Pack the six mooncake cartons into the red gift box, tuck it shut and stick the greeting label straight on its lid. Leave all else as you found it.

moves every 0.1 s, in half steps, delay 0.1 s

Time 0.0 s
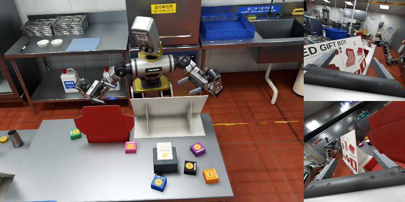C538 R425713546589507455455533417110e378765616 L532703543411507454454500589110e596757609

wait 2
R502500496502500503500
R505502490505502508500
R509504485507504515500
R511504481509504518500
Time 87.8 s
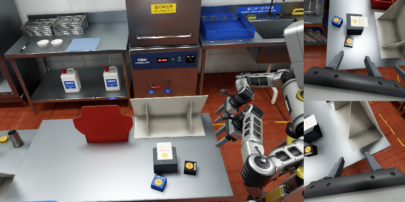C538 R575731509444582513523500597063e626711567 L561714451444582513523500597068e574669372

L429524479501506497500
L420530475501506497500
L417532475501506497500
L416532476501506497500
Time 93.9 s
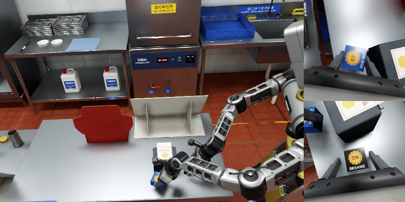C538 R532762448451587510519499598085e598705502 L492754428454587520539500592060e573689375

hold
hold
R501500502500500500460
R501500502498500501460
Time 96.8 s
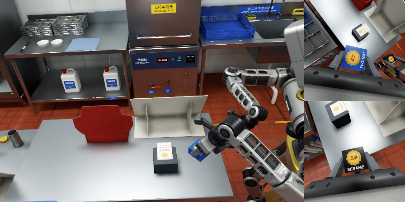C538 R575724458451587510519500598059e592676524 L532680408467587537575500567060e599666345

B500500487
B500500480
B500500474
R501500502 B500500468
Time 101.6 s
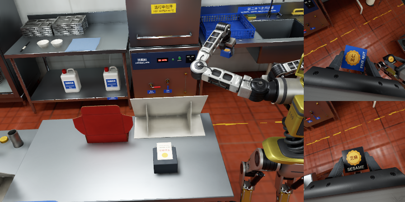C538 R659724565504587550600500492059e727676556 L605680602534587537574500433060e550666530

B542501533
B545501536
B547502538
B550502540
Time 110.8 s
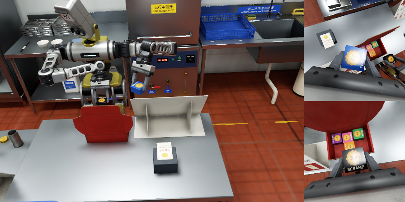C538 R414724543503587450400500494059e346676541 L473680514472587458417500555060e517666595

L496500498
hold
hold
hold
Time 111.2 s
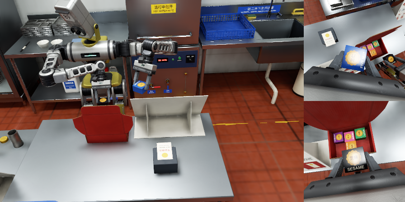C538 R414724543503587450400500493059e346676541 L473680514473587458416500555060e517666595

R503500498500490500500
R507500496500478500500
R508502495500470500500
R510506494499466498500
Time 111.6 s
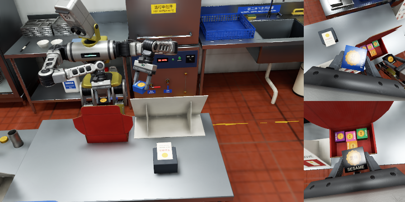C538 R415724542507587451401500484059e344676541 L473680514473587458416500554060e517666595

R512508492499464498500
R513508494500462500500
R515508493500462500500
R516508492499464498500
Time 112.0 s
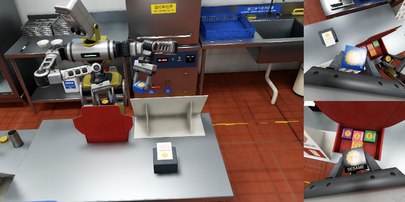C538 R418726541523587455411500454059e337677541 L473680514473587458416500554060e517666595

R517508489499464498500
R519508488500464500500
R519506488500464500500
R521506489500462500500
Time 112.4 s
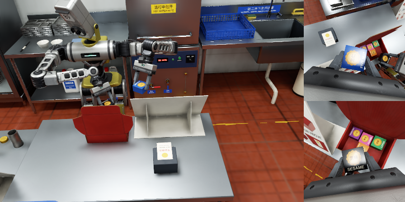C538 R422728538534586463427500431059e333678541 L473680514473587458416500554060e517666595

R522508486500462500500
R525508484500464500500
R527508483500464500500
R528510484500464500500
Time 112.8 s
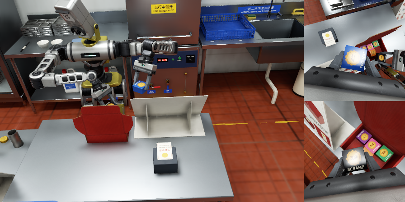C538 R427730535543587475449500414059e332679541 L473680514473587458416500554060e517666595

R527514483500462500500
R527520483500462500500
R527526483500464500500
R525530484500464500500
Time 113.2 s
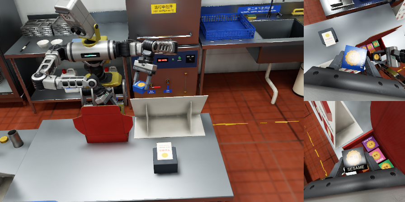C538 R434734531548587488476500403059e336683541 L473680514473587458416500554060e517666595

R519528488499468498500
R512524492499474498500
R507516496500486500500
R503508498
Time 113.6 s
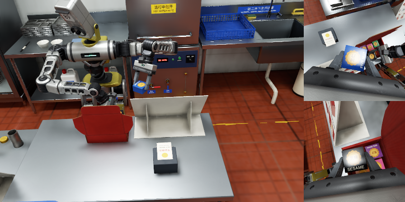C538 R437740529550586499498500400059e339687542 L473680514473587458416500554060e517666595

R502504499
hold
hold
hold
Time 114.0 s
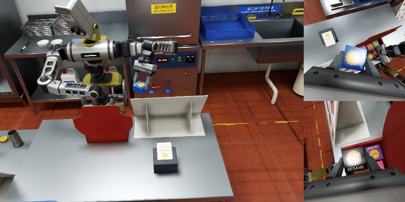C538 R438741528550587499498500400059e339688542 L473680514473587458416500554060e517666595

R502520499500496500500
R504544500500494500500
R503554501
R500552500
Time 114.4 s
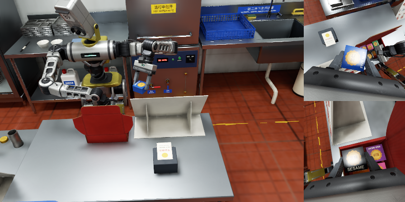C538 R438749528550587501501501400059e341692543 L473680514473587458416500554060e517666595

R500546500
R499538498
R500536500
R500534500
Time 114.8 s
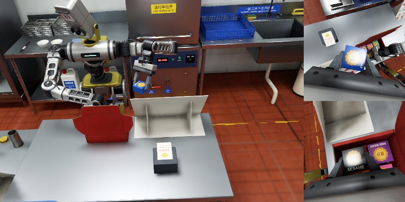C538 R438757528550587501501501400059e341696544 L473680514473587458416500554060e517666595

R500520500
hold
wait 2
R498500501500500500510
R498500501500500500504
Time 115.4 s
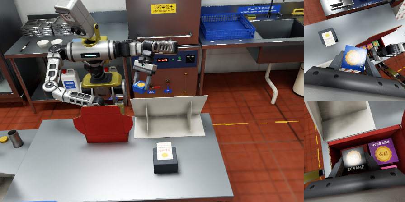C538 R438761528550587501501500400059e342699545 L473680514473587458416500554060e517666595

R500486500
R500460500
R498434501e490456488 L484502505500506500500
R495416503 L458508515500514500500
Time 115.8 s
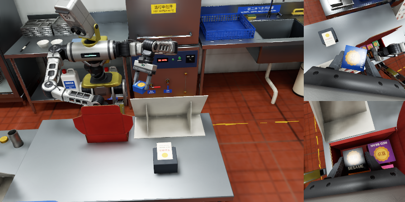C538 R438757528550587501501500400063e341696544 L473680514473587458416500554060e517666595

R476416511498502501500 L432520527500522500500
R448426519496504500500 L419532537500526500500
R431436525496506500500 L414540543500528500500
R426442529497506499500 L415548542500528500500
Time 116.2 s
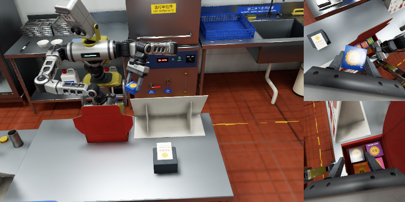C538 R430737531550587497498498400063e329683541 L457686521466587463427500568060e517667593

R425444531497504499500 L418554538501528502500
R423446535500502500500 L419560533501528502500
R422450538503498501500 L420564527500530500500e489504471
R423450540506494501500 L423566521500530500500e482508461
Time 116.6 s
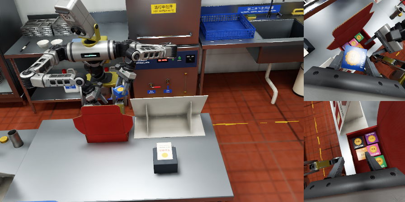C538 R413725539550586495496496400063e311676545 L439699529459587472444500583060e515669588

R429454538506492501500 L425568512498530501500e478516455
R441462533506492501500 L425574505501532502500
R460474523 L430576498501532502500
R482490509 L432576491498532501500
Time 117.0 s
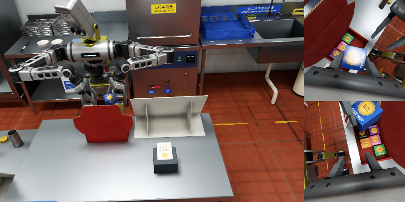C538 R399715546550587500500499400063e299672551 L422715531453587483466499594060e508674576

L438578488498532501500
L440580484500532500500
L446574487499528498500
L457562492499522498500
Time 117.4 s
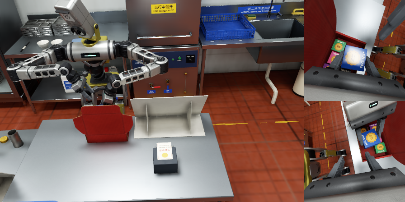C538 R398715547550587500501500400063e298672551 L409731529450586494487499599060e500680567

R501500502 L473544496500514500500
L489522498498506501500
L497506499
L500500500500500500500
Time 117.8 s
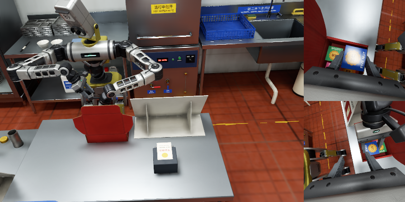C538 R398715547550587500501500400063e298672551 L402741528450587499499500600060e494686562

hold
hold
L498522501e496502498
L497544502
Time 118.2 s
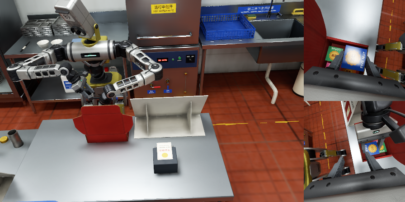C538 R398715547550587500501500400063e298672551 L402741528450587499499500600060e494686562

L496552500
L498552501
L500546500
L502538499
